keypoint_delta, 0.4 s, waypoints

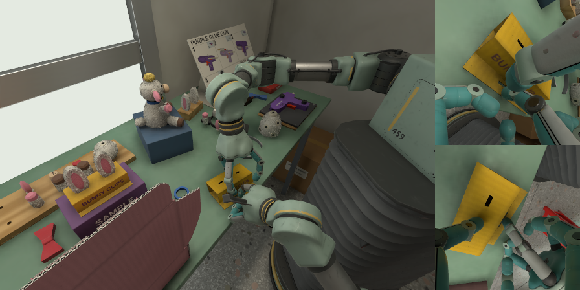R 70 455 375, 18 95 -24, 58 -30 -76, 73, tips 0 -44 146, 39 22 146, -39 22 146. L 81 503 358, -29 64 72, -23 -77 59, 10, tips 0 -1 147, 17 -10 108, -17 -10 108. Base. Camera 516, 1 66 75, 100 -2 0

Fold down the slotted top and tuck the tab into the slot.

R505503493504499497499501504t500501501i500500500m500500500 L500504500500498502503506495t500493495i500500500m500500501 B500500500
